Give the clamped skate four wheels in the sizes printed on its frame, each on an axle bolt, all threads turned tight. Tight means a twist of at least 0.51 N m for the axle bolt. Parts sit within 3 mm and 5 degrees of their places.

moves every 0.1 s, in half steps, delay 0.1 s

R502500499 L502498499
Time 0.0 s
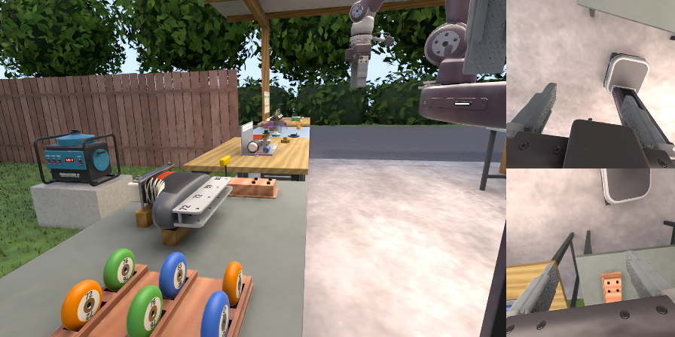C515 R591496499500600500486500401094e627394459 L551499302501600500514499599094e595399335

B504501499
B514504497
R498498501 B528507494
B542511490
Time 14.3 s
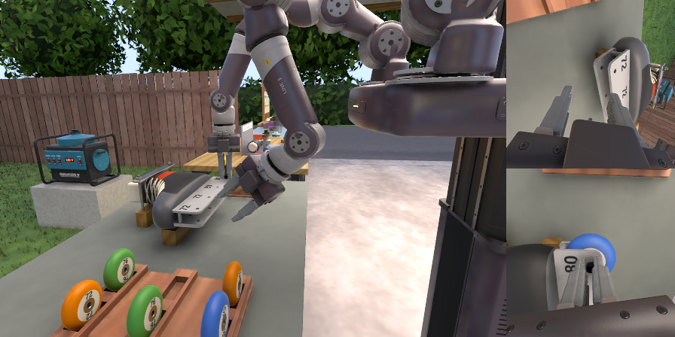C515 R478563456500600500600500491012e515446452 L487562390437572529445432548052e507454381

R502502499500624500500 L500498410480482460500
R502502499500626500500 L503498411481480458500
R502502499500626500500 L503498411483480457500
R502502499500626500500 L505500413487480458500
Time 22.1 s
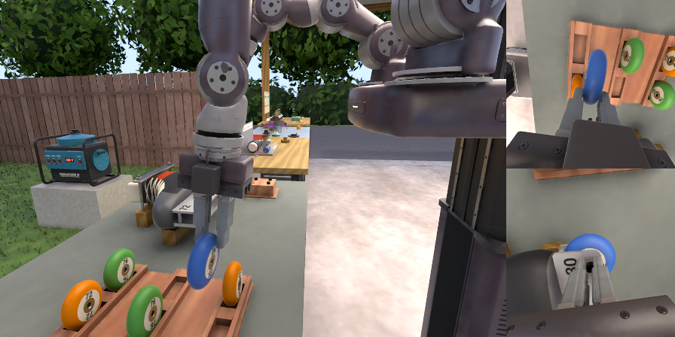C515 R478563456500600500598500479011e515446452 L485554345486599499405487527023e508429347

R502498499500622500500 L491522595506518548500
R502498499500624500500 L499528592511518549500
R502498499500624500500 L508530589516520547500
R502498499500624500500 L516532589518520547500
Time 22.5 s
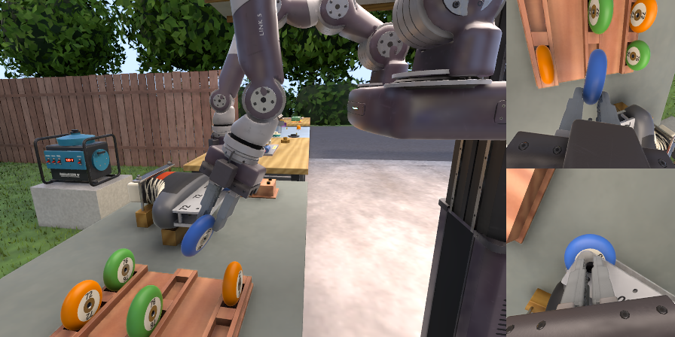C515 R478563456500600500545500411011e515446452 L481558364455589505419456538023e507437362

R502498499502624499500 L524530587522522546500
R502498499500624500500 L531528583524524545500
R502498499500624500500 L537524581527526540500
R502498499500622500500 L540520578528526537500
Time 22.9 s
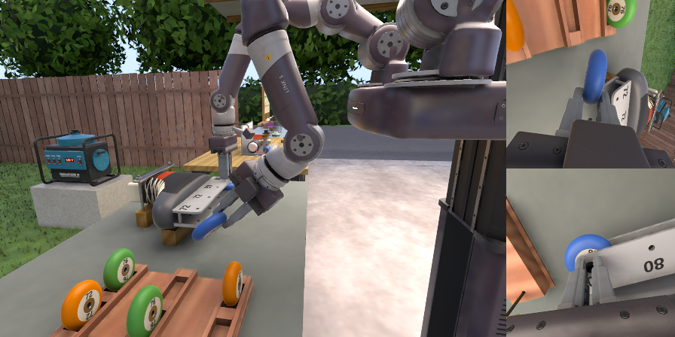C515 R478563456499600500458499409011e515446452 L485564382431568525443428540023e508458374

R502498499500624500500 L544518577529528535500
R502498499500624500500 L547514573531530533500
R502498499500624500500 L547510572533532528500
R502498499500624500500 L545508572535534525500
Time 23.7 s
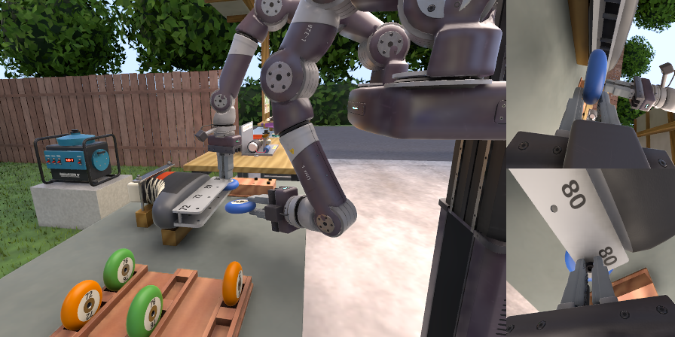C515 R478563456499600500419499559011e516446452 L501569415434515574492401512023e520495384

R502498499500604500500 L492498578514518506500
R502498499500580500500 L486498552507510502500
R501498498500546500500 L492498528
hold
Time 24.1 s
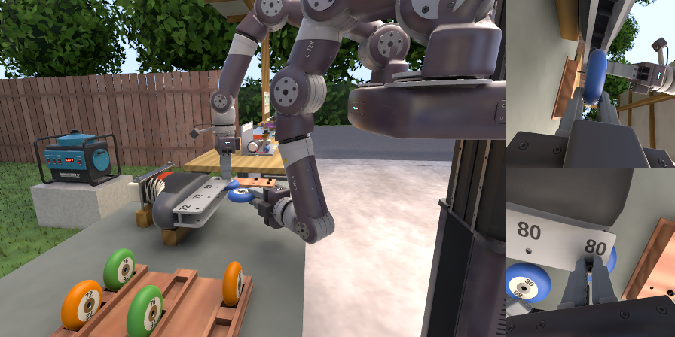C515 R478563456499600500481500598011e515446452 L499569431445501583498400500023e523500388

L502500499
hold
R502498499500500500515 L499498498501500502500
hold
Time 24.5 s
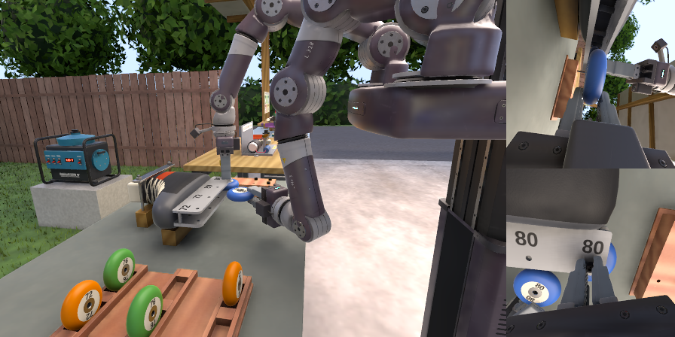C515 R478563456500600500488499599011e515446452 L499569432445501584498400500023e523500389

L502498499
hold
R502498499500496500500
R502498499500472500500
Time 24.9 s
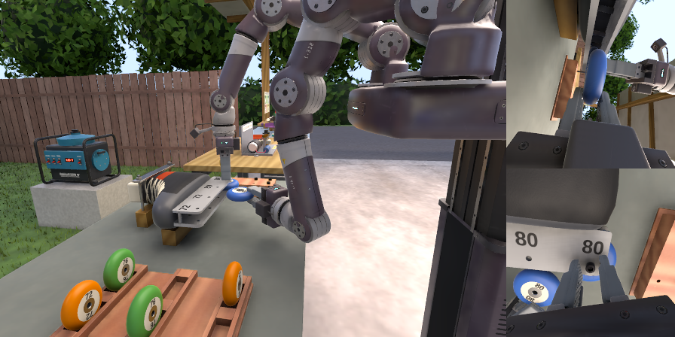C515 R478563456500600500488500599026e515446452 L499569432445501584498400500023e524500389

R501498498500442500500
R501500498500412500500
R502498499500390500500
R502498499500378500500
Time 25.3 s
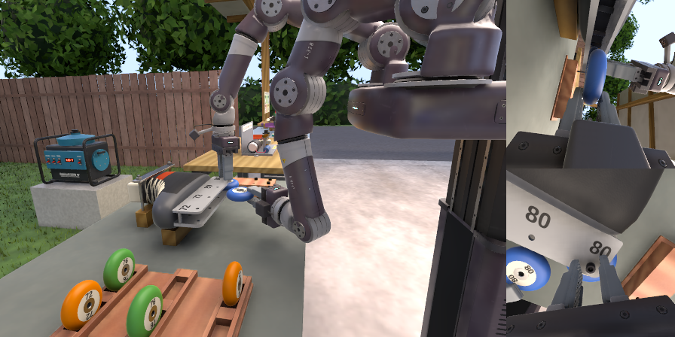C515 R478563456500600500444499583026e515446452 L499569432445501584498400500023e524500389

R502498499500376500500
R502498499500378500500
R502498499500376500500
R502498499500376500500
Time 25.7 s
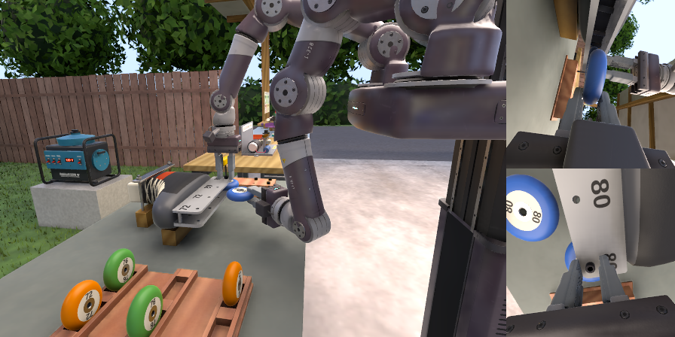C515 R478563456499600500400499508026e515446452 L499569432445501584498400500023e524500389

R501498498500376500500
R501498498499376498500
R504498499499376498500
R502498499500376500500
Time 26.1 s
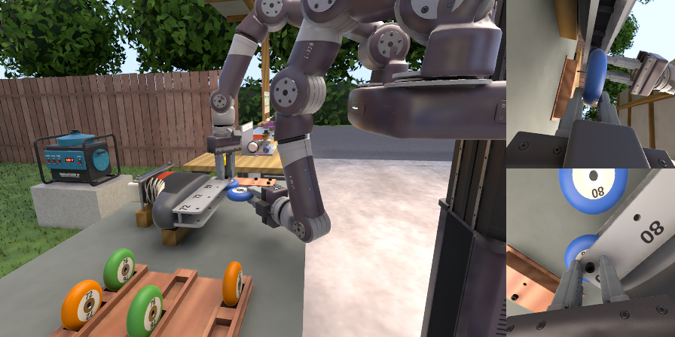C515 R478563456500600500431500428026e516446452 L499569432445501584498400500023e524500389

R502498499498376501500
R502498499500376500500
R502498499500378500500
R501498498500378500500
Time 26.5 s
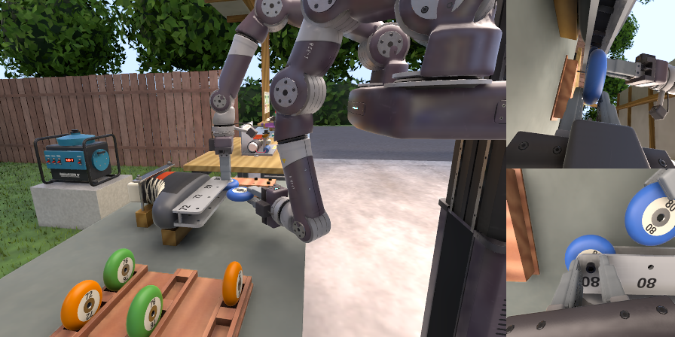C515 R478563456500600500513500401026e516446452 L499569432445501584498400500023e524500389

R502498499500376500500
R502498499500376500500
R502498499500376500500 L498498499
R502498499500376500500 L480500502
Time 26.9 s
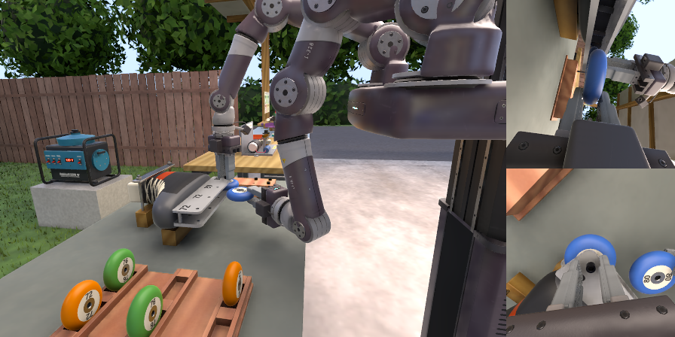C515 R478563456500600500585500448026e516447452 L499569432445501584498400500023e524500389

R502498499500376500500 L460500506501500502500
R501498498500376500500 L450500509
R501498498498376501500 L450498509
R502498499498376501500 L460498506
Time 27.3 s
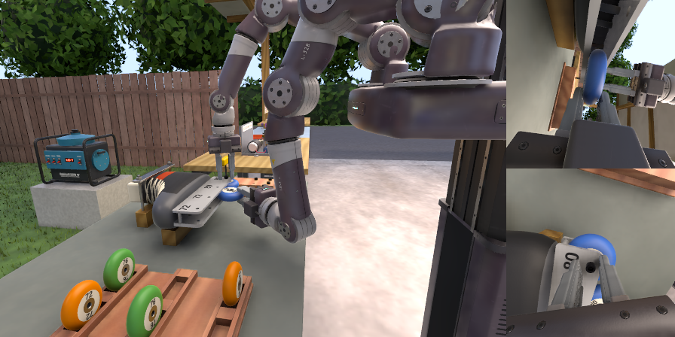C515 R478563456500600500594499534026e516447452 L491569434446500584499400499023e520500387

R502498501500382500500 L468498504
R502498499501396502500 L476498503
R501498498501420502500 L480498504
R502498499500456500500 L488498502
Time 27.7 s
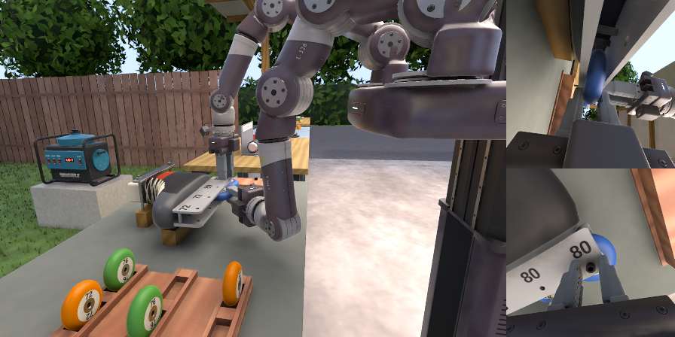C515 R478563456500600500542500591026e516447452 L484569435445500584499400500023e517500385

R502498499500484500500
hold
hold
R502500499500500500474 L502500499500500500519
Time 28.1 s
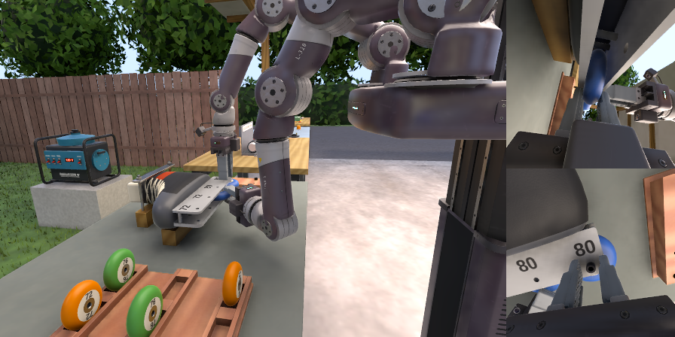C515 R478563456499600500530500595026e516446452 L483569435446500584499400500023e516500385

hold
hold
hold
R502498499500506500500 L503498497
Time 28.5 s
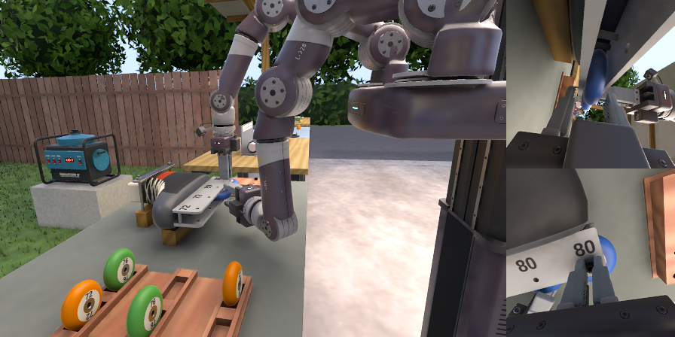C515 R478563456500600500530500595012e516447452 L483569435446500584499400500042e516500385

R502498499500528500500 L512498484
R502498499500556500500 L520498469500498500510
R502498499500588500500 L526496455498496499500
R502498499500610500500 L527496446493492498500
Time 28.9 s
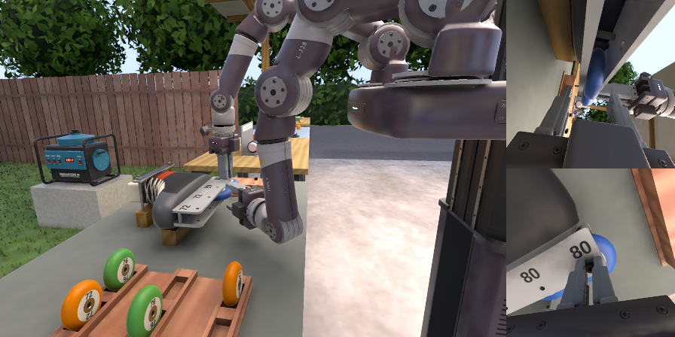C515 R478563456500600500555500584012e516446452 L485569431445501583499400500052e516500383

R501498498500622500500 L523496437485484492500
R501498498500624500500 L515496433474478485500
R501498498500624500500 L508496435468474478500
R501498498500624500500 L505498440468474476500
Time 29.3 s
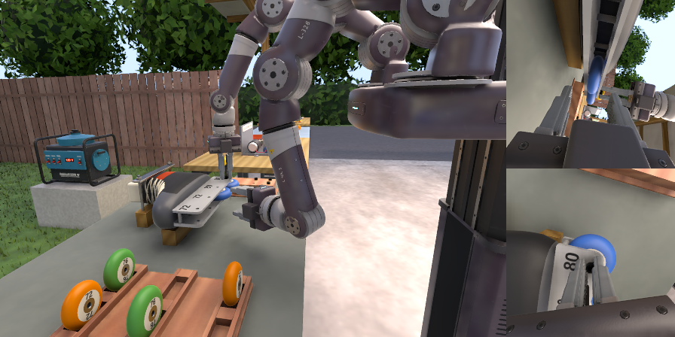C515 R478563456500600500599500512012e516447452 L489568418436517575490401513052e515493379

R501498498500624500500 L504500444469474474500
R501498498500622500500 L504498444469476472500
R501498498500624500500 L504498443470476469500
R501498498500624500500 L503496441472476469500
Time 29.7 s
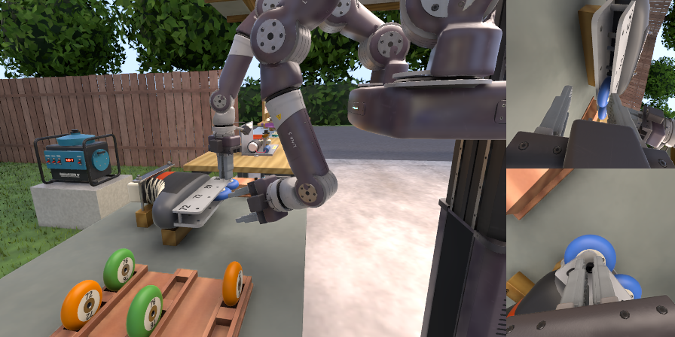C515 R478563456500600500572500431012e516447452 L490568406431545557468411531052e514478381

R501498498500624500500 L503496441471476467500
R501498498500624500500 L503496441473476464500
R502498499500624500500 L504496438474478464500
R500498500500624500500 L504496436476482461500
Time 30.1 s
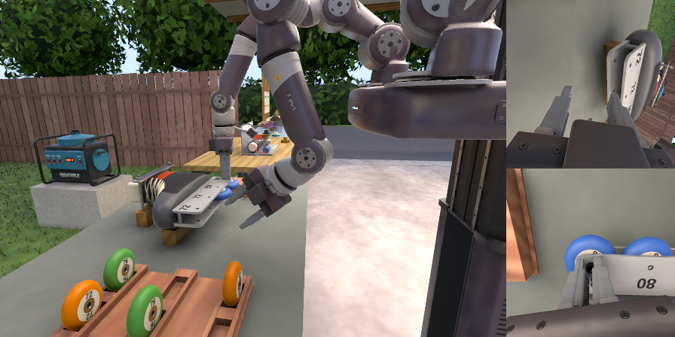C515 R478563456500600500491500400012e516447452 L491568394437570535442429540052e513462381

R500498500500624500500 L506496438477484459500
R500498500500624500500 L506494438478484456500
R502498499500624500500 L507494439480484456500
R502498499502624499500 L507494439480484456500
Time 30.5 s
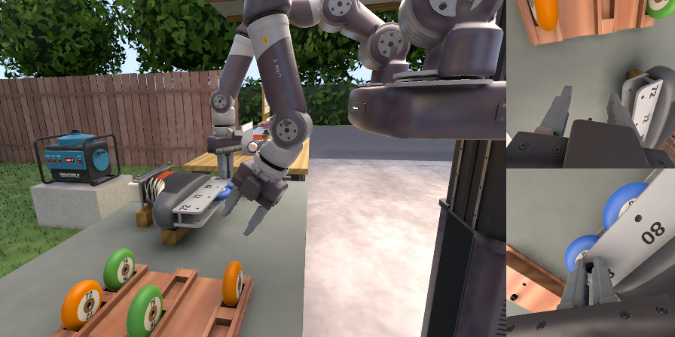C515 R478563456499600500417499444012e516447452 L492567381458589516421455541052e510448375

R502498499500624500500e491496498 L507494439482484455500e494474481
R502498499500624500500 L506492438487482456500
R502498499500622500500 L503492434492478459500
R502498499500622500500 L504494430493476464500
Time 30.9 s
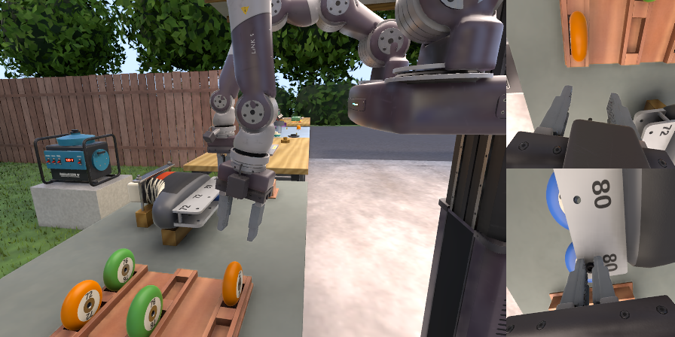C515 R478563456499600500404499529012e515446452 L493566368486599503407486534052e508439367

R502498499500624500500 L498494438495480476500
R502498499500620500500 L498498452498484488500
R502498499500604500500 L498498473499490496500
R502498499500580500500
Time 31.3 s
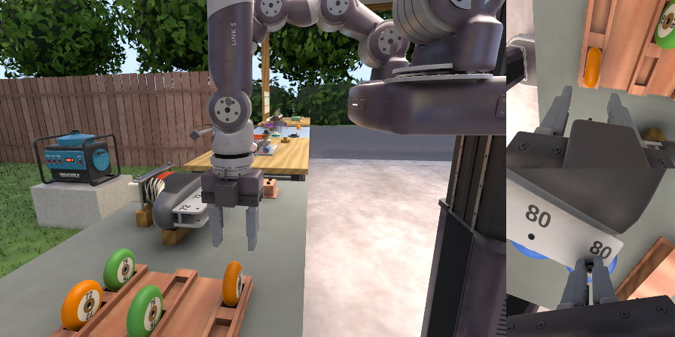C515 R478563456500600500460500592012e515446452 L493566357501600500402501521052e505439357

R502498499500544500500
R502498499500518500515
hold
hold
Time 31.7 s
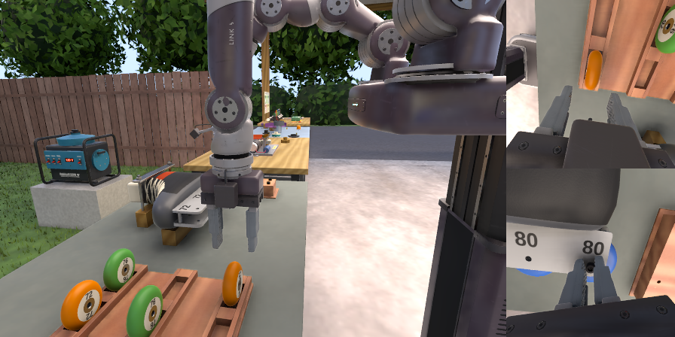C515 R478563456500600500488500599026e515446452 L493565357501600500402501521052e505439356

hold
R505494503500496500506
R516474512500488500500
R528454523500474500500
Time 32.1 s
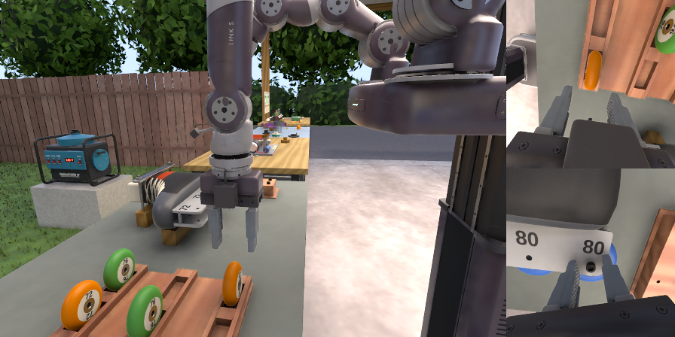C515 R478563456500600500486500599033e515446452 L493566357501600500402501521052e505439356

R541454538500442500500
R552470547500412500500
R555486550500396500500
R555496550499392498500
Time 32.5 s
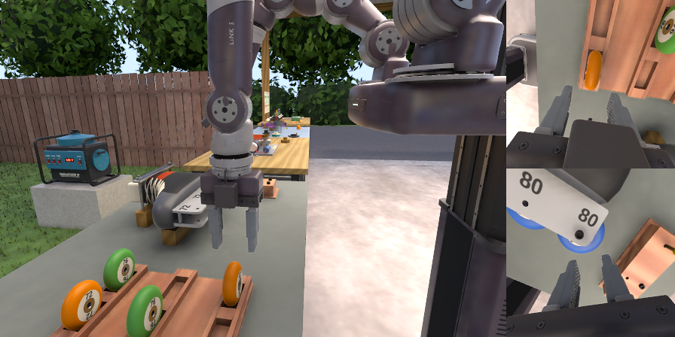C515 R487555464499600500442499582033e520437457 L493565357501600500402501521052e505439356

R552504549499392498500
R552510547500392500500
R553514545502390499500
R551516545502390499500
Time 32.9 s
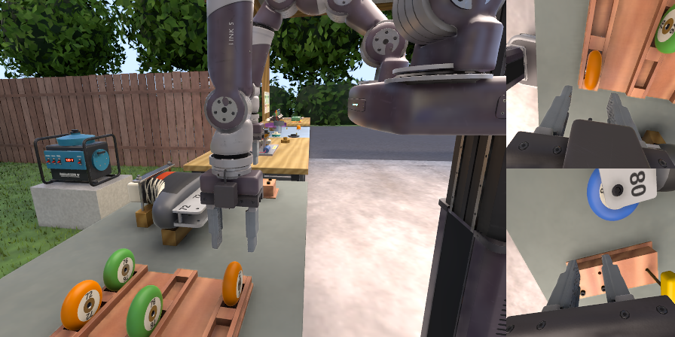C515 R497557474499600500402499518033e524435465 L493565357501600500402501521052e505439356

R549522544500390500500
R548530542500392500500
R546538541502394499500
R543544539502402499500
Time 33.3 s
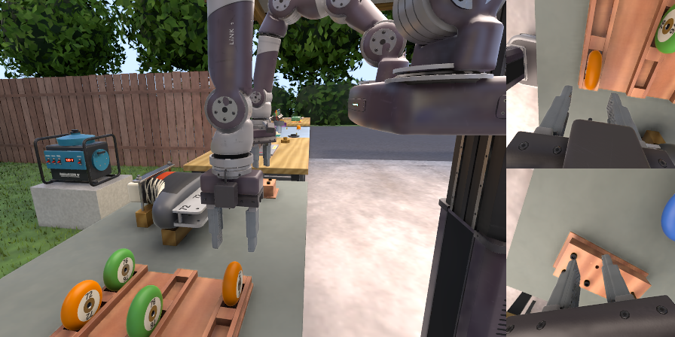C515 R507562484499600500417499444033e527437473 L493565357501600500402501521052e505439356

R533548528500430500500
R520546517500462500500
R508528506502484499500
hold
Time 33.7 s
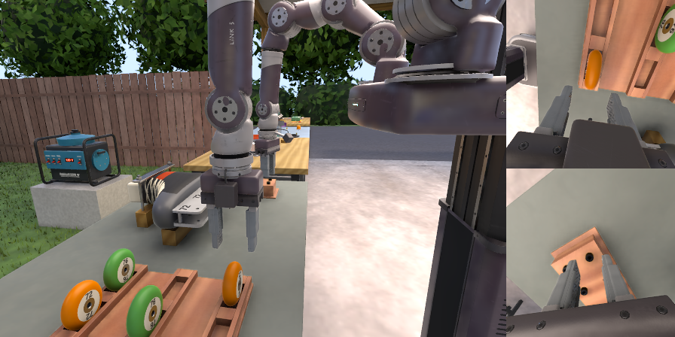C515 R513572489500600500449500414033e528445481 L493565357501600500402501521052e505439356

hold
hold
hold
hold
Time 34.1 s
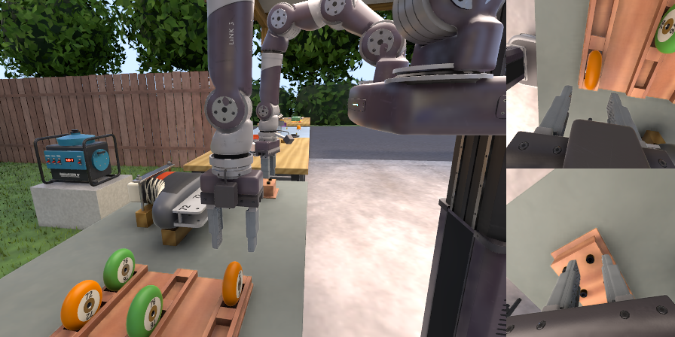C515 R513572489500600500450500414033e527447481 L493565357501600500402501521052e505439356

R502514501
R501530502
R502534501
R502526499
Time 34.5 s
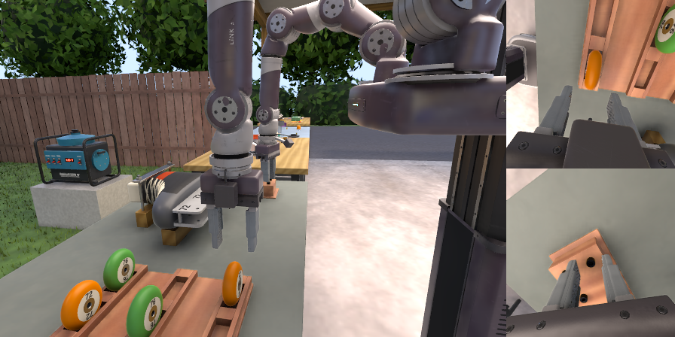C515 R513576489500600500450500414033e526450481 L493565357501600500402501521052e505439356

R504514499
R502504499501500502467
hold
hold
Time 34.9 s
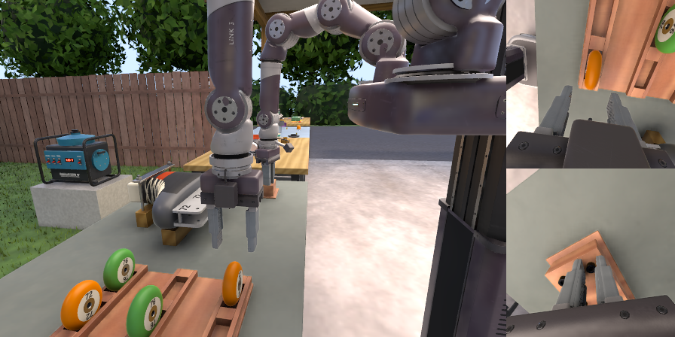C515 R513579489499600500450500414012e526453482 L493565357501600500402501521052e505439356

hold
R502494499
R502474499
R502448499
R501432498
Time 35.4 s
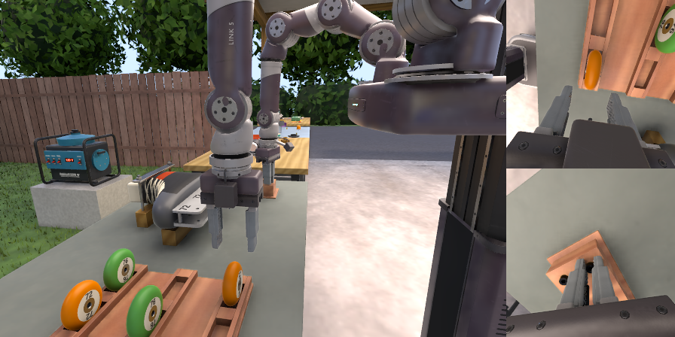C515 R513577489499600500450500414012e526451482 L493565357501600500402501521052e505439356

R498426494498496501500
R488422481498470499500
R477420465499440498500
R470434455499414498500
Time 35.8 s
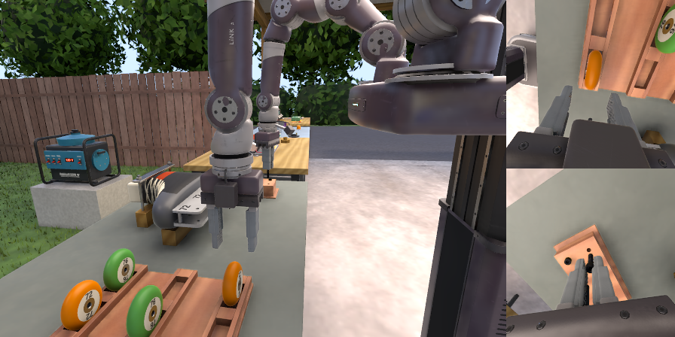C515 R512562488499600500457499410012e530438478 L493565357501600500402501521052e505439356

R467452452500398500500
R466468450500388500500
R464474450500386500500
R464478448498388501500
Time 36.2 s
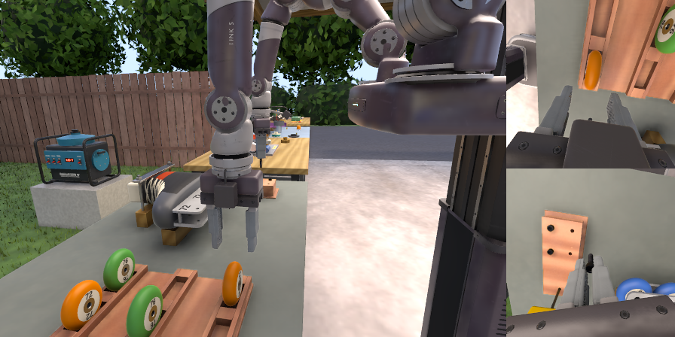C515 R505552478500600500524501403012e530429468 L493565357501600500402501521052e505439356

R464480448498388501500
R465482448500388500500
R465484448500388500500
R464488448498388501500
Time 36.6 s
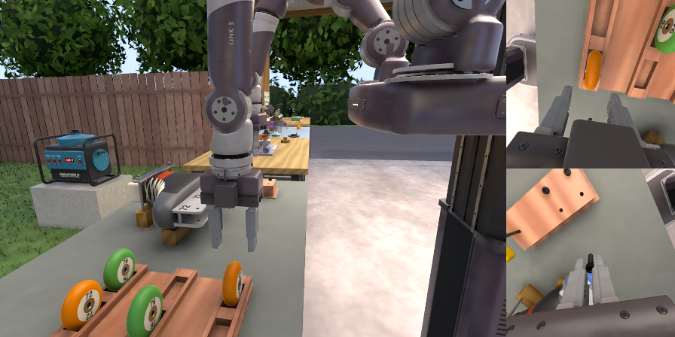C515 R497548467500600500587500451012e528427460 L493565357501600500402501521052e505439356

R464490448498388501500
R464492448498388501500
R463492446500388500500
R464494448500388500500
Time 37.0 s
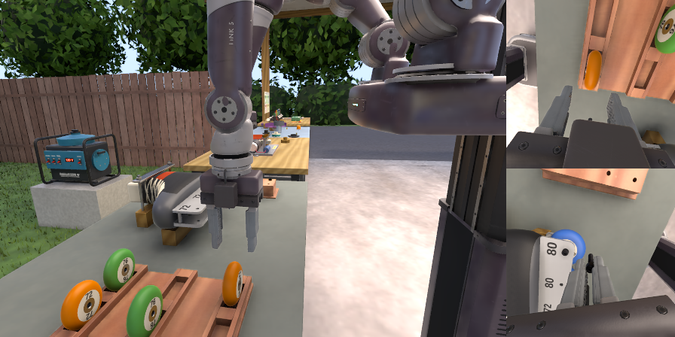C515 R489546456500600500596500529012e525428452 L493565357501600500402501521052e505439356

R463496446498388501500
R459500441498392501500
R456504438499402502500
R460510445499432502500
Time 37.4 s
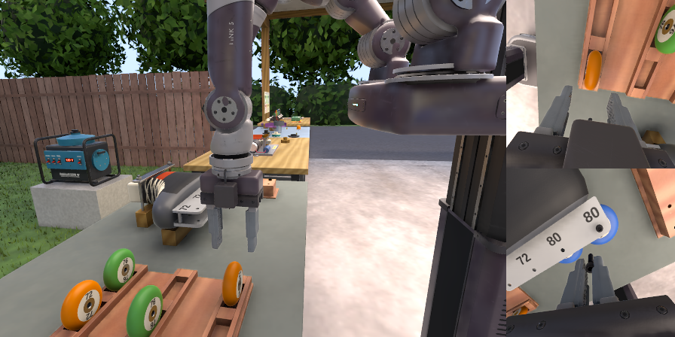C515 R481545445501600501545499589012e522431445 L493565357501600500402501521052e505439356

R470516457498462501500
R484512476498484501500
hold
L502498501
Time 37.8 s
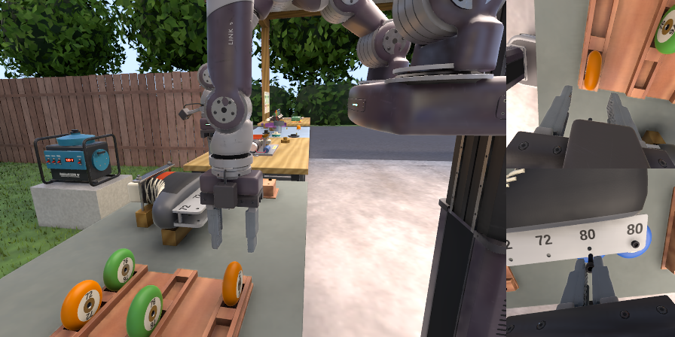C515 R474548435500600501512499599012e519437439 L493566357501600500402501521052e505439356

hold
hold
hold
R501498502
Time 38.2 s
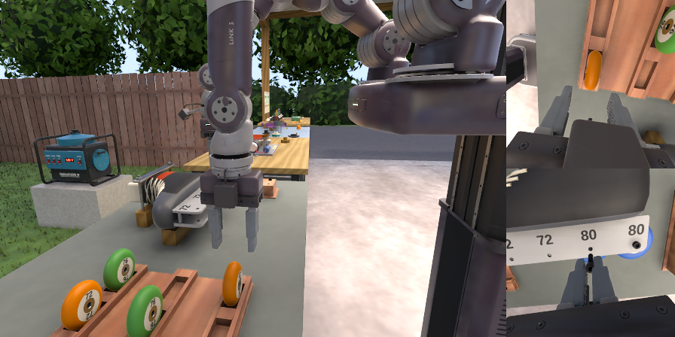C515 R474548435500600500512500599012e519437439 L493565357501600500402501521052e505439356

R501498504
hold
hold
hold
R502510499
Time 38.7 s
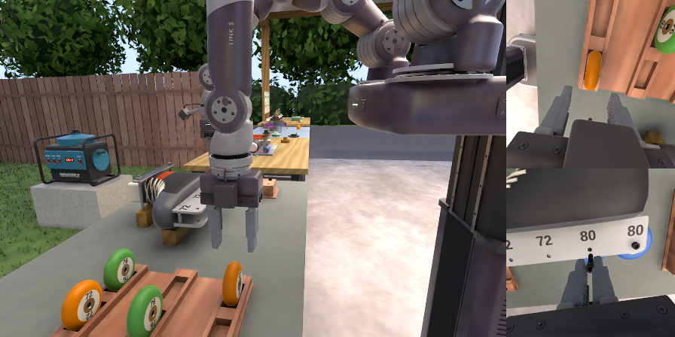C515 R474548436500600500512500599012e519437439 L493565357501600500402501521052e505439356

R502522499
R502526499
R502520499501500502500
R504518501
